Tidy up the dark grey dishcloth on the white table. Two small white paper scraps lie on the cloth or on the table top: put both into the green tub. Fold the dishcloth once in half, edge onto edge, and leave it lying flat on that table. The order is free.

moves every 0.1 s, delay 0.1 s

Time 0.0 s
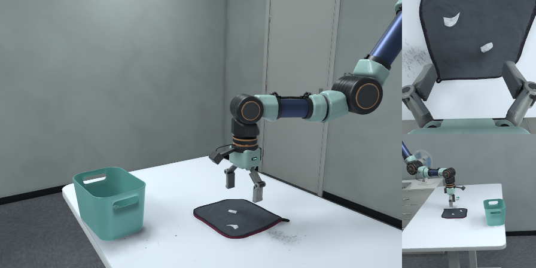C513 R529585450500600500443500582096e604519464

hold
B499498503
B498491511
B497482521
B495472532
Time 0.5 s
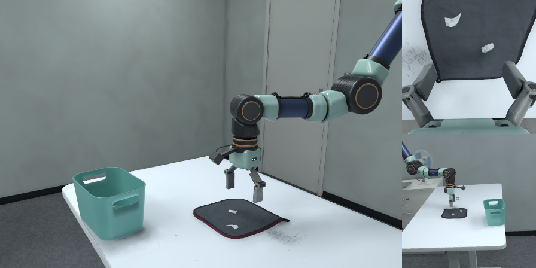C513 R529585449500600500441500581096e603519465

B493464543
B492456553
B492448562
B491443567
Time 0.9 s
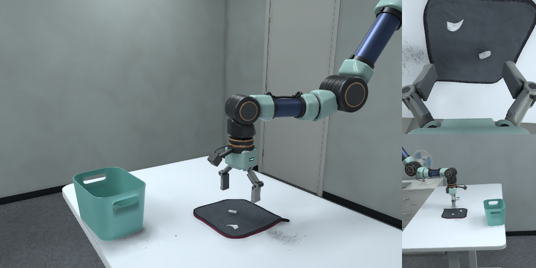C513 R526585448500600500431500573096e598519472

B491439572
B490435577
B490433580
B490432582
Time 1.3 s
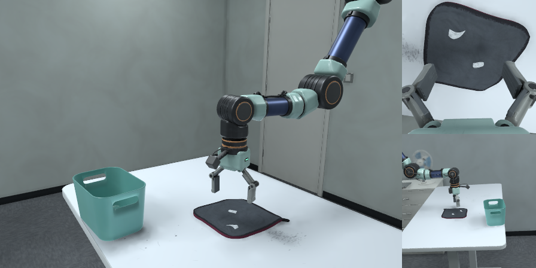C513 R521585446500600500417500556096e587519484

B491431583
B491432580
B491435577
B491439573
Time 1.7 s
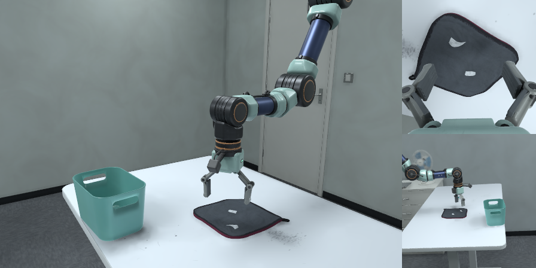C513 R517585441500600500406500535096e572519495

B491445567
B491449561
B492457551
B494465542
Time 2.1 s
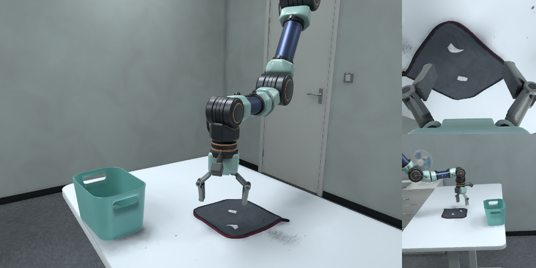C513 R514585438500600500401500517096e558519501

B496474532
B495485521
B496494510
hold
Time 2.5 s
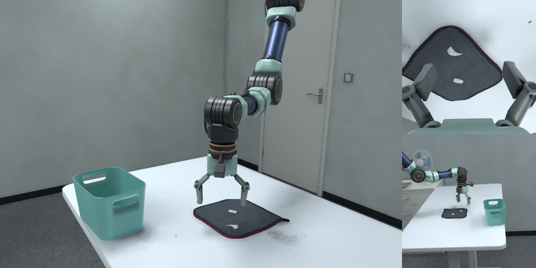C513 R514585436500600500400500508096e550519503

hold
hold
hold
R503502507500500500490
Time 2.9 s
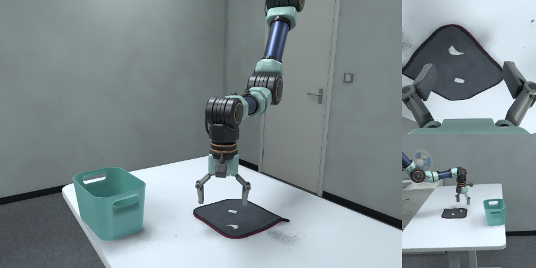C513 R514585436500600500400500508096e551519503

R507504515500500500473
R510507525
R511508528500500500465
R513509530
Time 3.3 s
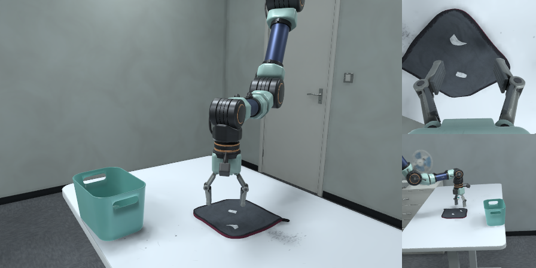C513 R517587443500600500400500508067e553523509

R513508529500500500484
R510507523
R507505517
R504502509
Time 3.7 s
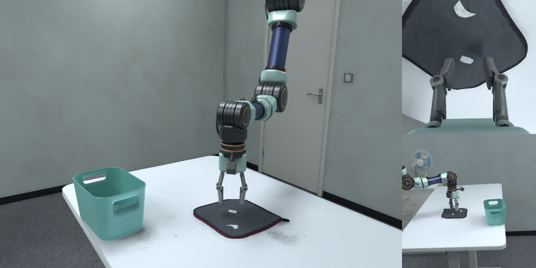C513 R522590455500600500400500508044e560528521

R501501503
hold
hold
R501506501
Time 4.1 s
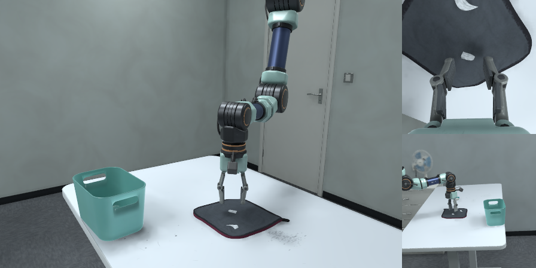C513 R522591456500600500400500508044e560529522

R502512503
R502515503
R501514501
R501512500
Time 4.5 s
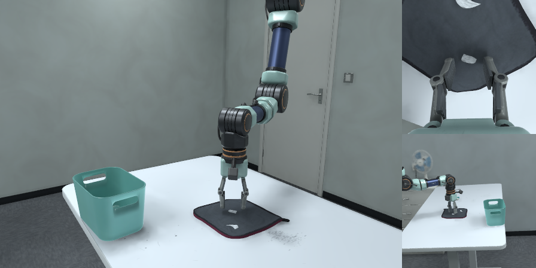C513 R523595457500600500400500508044e561529523

R501510500
R500506500
hold
R500503501
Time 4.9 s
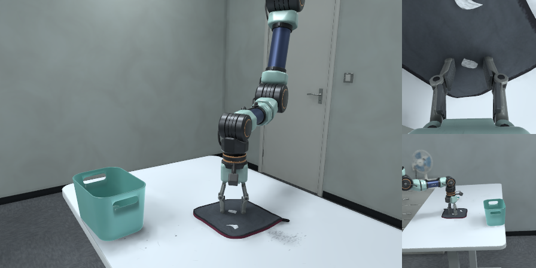C513 R523598456500600500400500508044e561529522

hold
R500502501
R500500501
R500498501
R500498500500500500490
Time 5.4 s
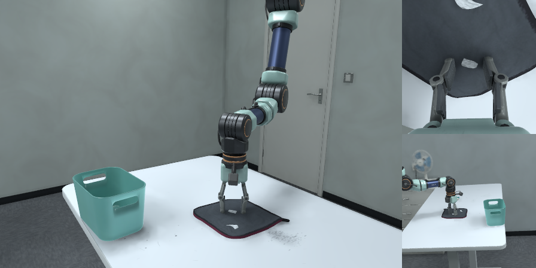C513 R523598457500600500400500508044e561529522

R500498500500500500490
R500499500500500500460
R500500500500500500466
hold
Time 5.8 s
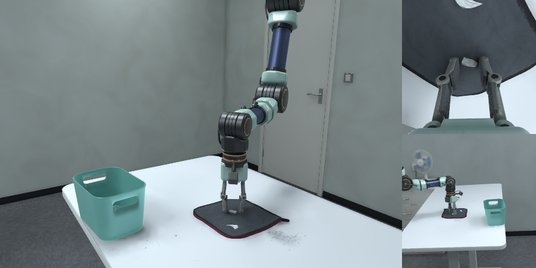C513 R523598457500600500400500508026e561529523

hold
hold
hold
hold
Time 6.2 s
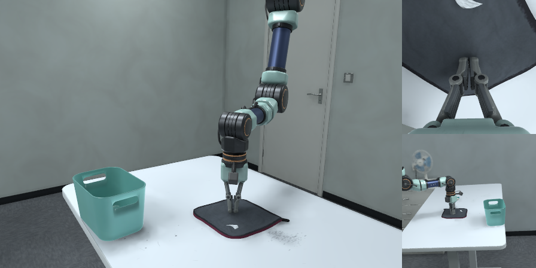C513 R523598457500600500400500508001e561529523

hold
hold
hold
R497488500
R492476499
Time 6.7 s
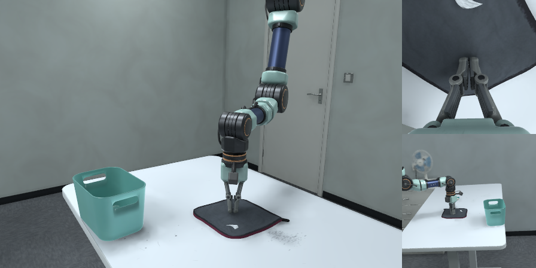C513 R523597457500600500400500508001e561529523

R478470496499500502500
R464470493498500503500
R454471492497500504500
R452472492497500504500
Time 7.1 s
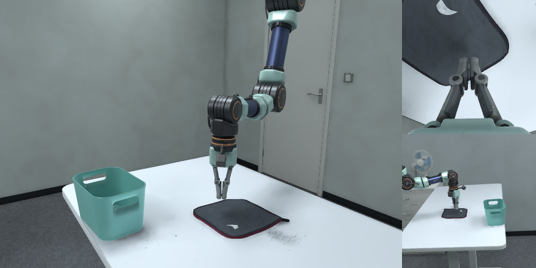C513 R512585455497600497400498508001e558528521

R452472492497500505500
R453472492498500505500
R451472492497500505500
R451475492497500505500
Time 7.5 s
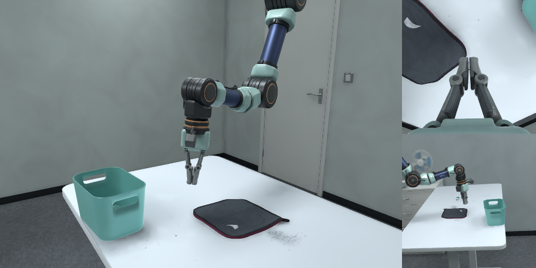C513 R492573451491599493401492508001e548523514

R450479492497500505500
R448482491497500505500
R446486491497500505500
R447491491497500505500
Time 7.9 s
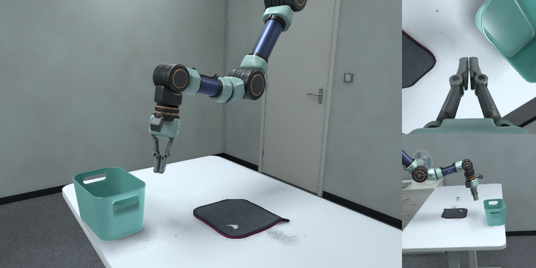C513 R471565447486598489401487508001e536516507

R447495490496501505500
R448497491496501504500
R458499493497500504500
R468499494
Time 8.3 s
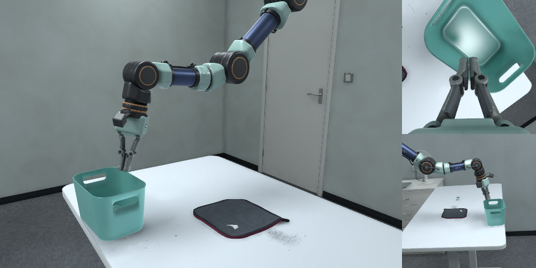C513 R449563444481597484402482510001e522503501

R485501497499500502500
R495500498
hold
hold
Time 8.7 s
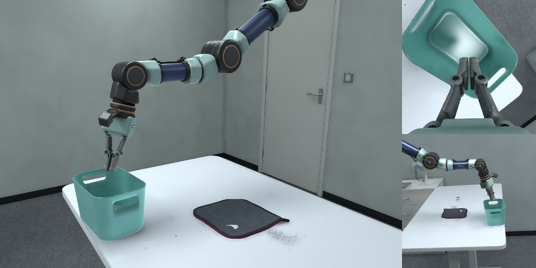C513 R443563443478596483403480510001e515495499

hold
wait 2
R501501500
hold
hold
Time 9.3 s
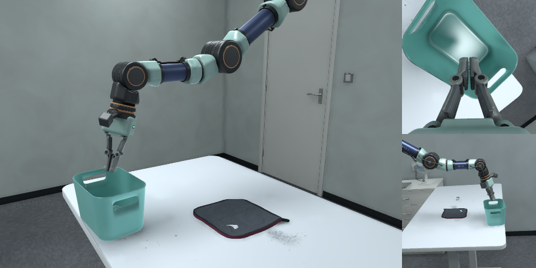C513 R443563443478596483403480510001e515495499

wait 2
R500504500e500506500
R500512500e501514500
R500521500e500520500
R500527500e500522500
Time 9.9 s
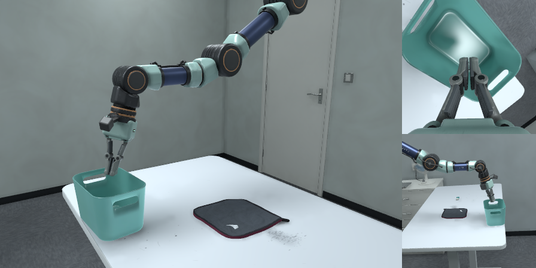C513 R443567443479596483403480510001e515497499

R500528500e499522499
R500525500e500522500
R499522499e500522500
R500519500e501524501
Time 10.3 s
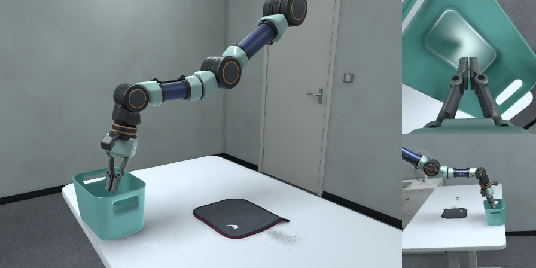C513 R443578442478596483403480510001e515506499

R500511500e502521501
hold
hold
hold
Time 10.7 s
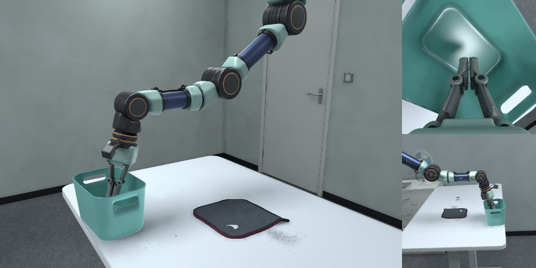C513 R443582442478596483403480510001e516514499

R500501500
hold
R500500500500500500522
hold
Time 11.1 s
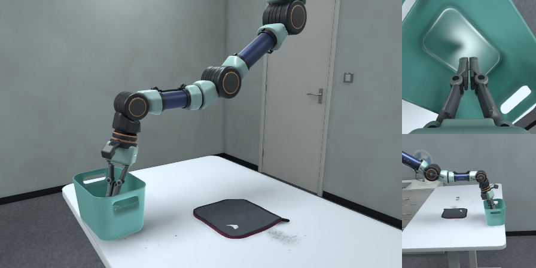C513 R443582442478596483403480510002e515514499

hold
hold
hold
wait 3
R500489500
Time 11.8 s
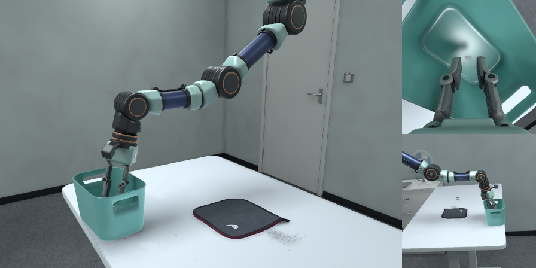C513 R443582442478596483403480510023e515514499

R500476500
R502463500
R508459500500500500504
R525471498502500498500
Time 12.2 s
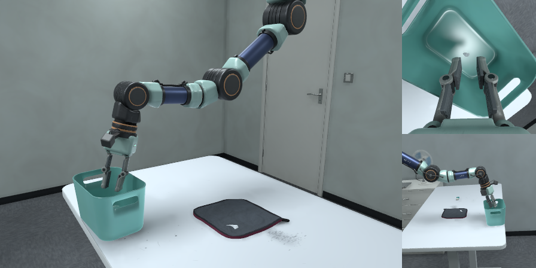C513 R444573443478596483403480510023e517516500

R542488496503500496506
R550502495504500495500
R552508495504500495503
R551511495503500496500
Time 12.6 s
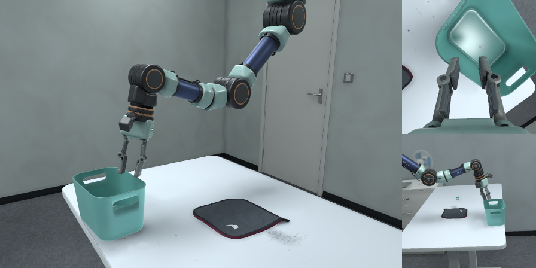C513 R458565441482597486402483510029e525523500

R552514495503500495503
R552517496504500495500
R551519495504500495503
R549521496503500495500
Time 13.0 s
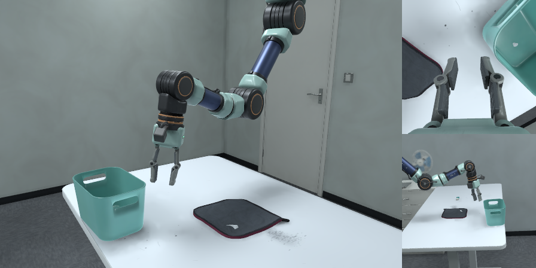C513 R479570439487599490401488509036e536531501

R548523496503500495500
R548525496503499495500
R547525495503499495505
R545524496503500496500
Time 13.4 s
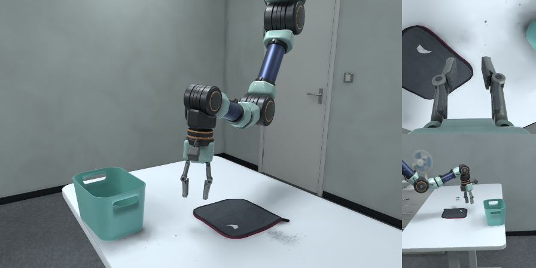C513 R500580438493600495401494508039e545537503

R544523496503500496500
R536519497503500496500
R526514497
R514508499
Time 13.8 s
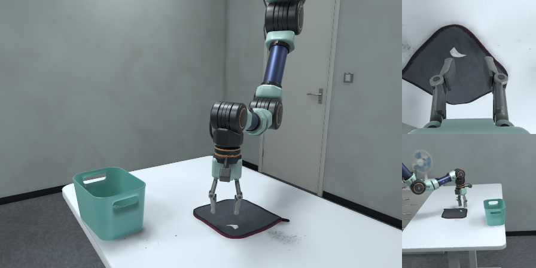C513 R517589436498600500400499508044e553539504

R505503500500500499503
hold
hold
hold
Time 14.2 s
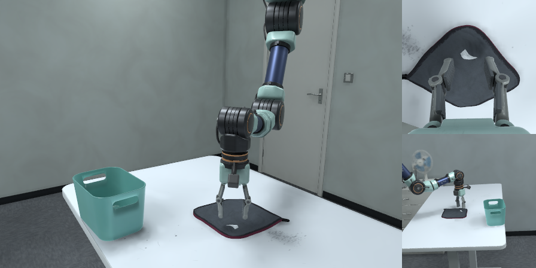C513 R521591436500600500400500508047e554540505

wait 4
R500499500
hold
hold
hold
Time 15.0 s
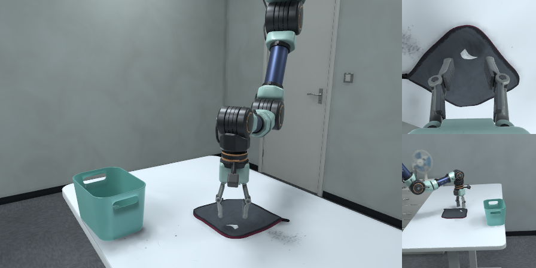C513 R521591436500600500400500508047e554540505

R501509501
R502517503
R502520503
R501517501
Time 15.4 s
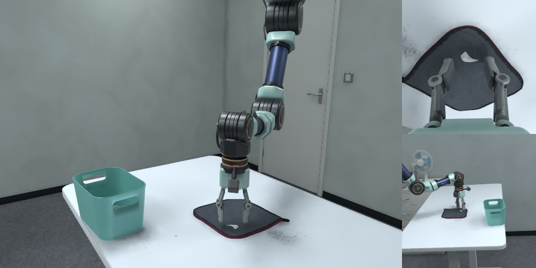C513 R521596437500600500400500508047e554540506

R500510500
R501504500
R501502500500500500497
R500502500500500500496
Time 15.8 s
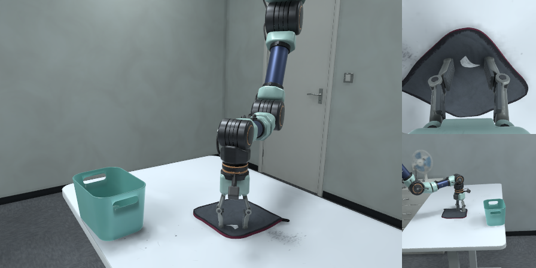C513 R521598437500600500400500508047e554540506

R500502501500500500509
R500502501
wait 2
R501500501
R500498501500500500490
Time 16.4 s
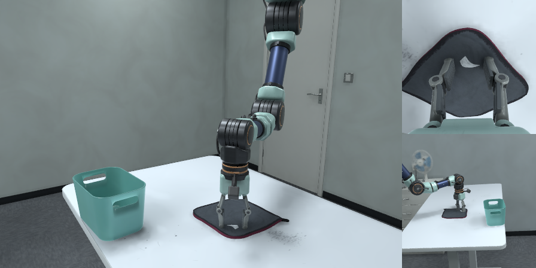C513 R521598436500600500400500508045e554540506

R500498501500500500490
R500499500500500500490
R500500500500500500461
hold
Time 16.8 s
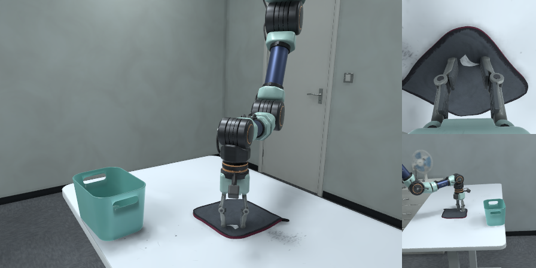C513 R521598437500600500400500508035e555541506

hold
hold
hold
hold
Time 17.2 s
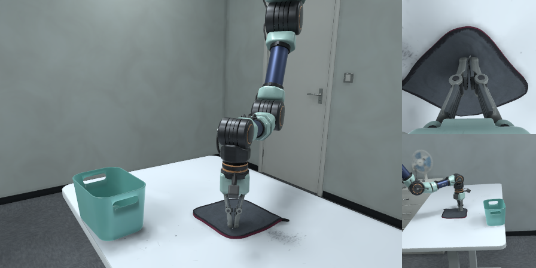C513 R521598437500600500400500508001e555541506

hold
hold
hold
R498488500
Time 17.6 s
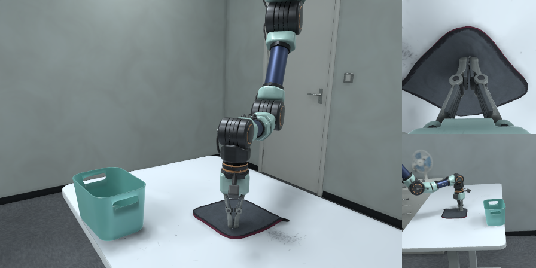C513 R521598437500600500400500508001e555541506

R492476500500499500500
R477470501499497502500
R462470502498495505500
R452471503497494506500
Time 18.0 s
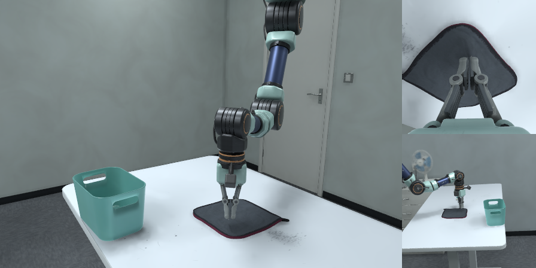C513 R517590437499600499400499506001e553540505

R450473503497494506500
R450473503497494506500
R450473502497493506500
R451473502498493506500
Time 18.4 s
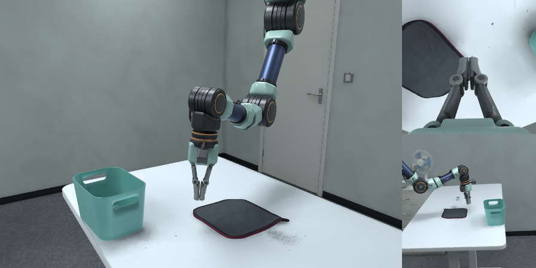C513 R494577438490599493401490497001e542535503

R450472503497494507500
R451475503497494507500
R450477503497493507500
R447480502497493507500
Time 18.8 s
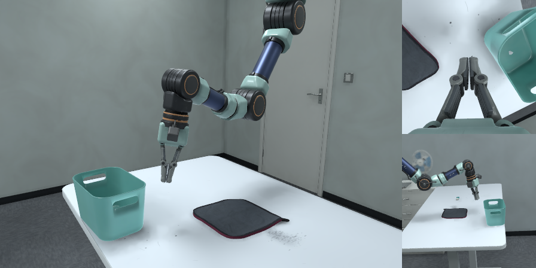C513 R476567439483598489402482489001e535531501

R446486503497493507500
R447495503497494506500
R448501503497494506500
R458504502497495505500
